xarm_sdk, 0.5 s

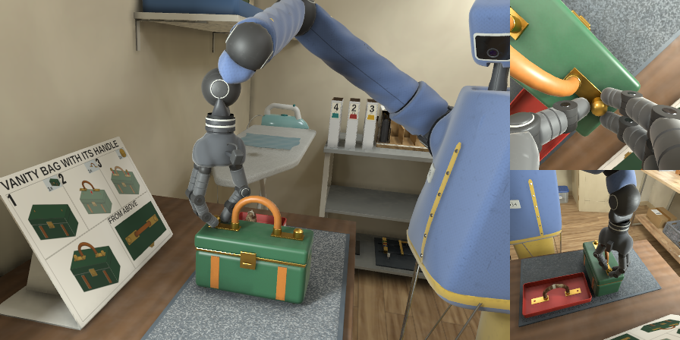R 659 233 162, 0 1 -100, 83 56 0, 12, tips 0 -18 176, 15 16 178, -15 17 178. Camera 497 1051 496, 10 -96 -27, -99 -12 5
arm.set_servo_cartesian([659.2, 233.2, 162.3, 179.8, -0.4, 123.7])
arm.set_gripper_position(66)
arm.move_thumb(0.0, -17.6, 176.2)
arm.move_index(15.2, 16.1, 178.2)
arm.move_middle(-15.2, 17.4, 178.3)

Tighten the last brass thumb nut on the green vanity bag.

arm.set_servo_cartesian([661.7, 232.0, 162.0, 179.8, -0.1, 170.8])
arm.set_gripper_position(100)
arm.move_thumb(0.0, -21.6, 176.1)
arm.move_index(15.2, 19.9, 177.9)
arm.move_middle(-15.2, 20.4, 177.9)
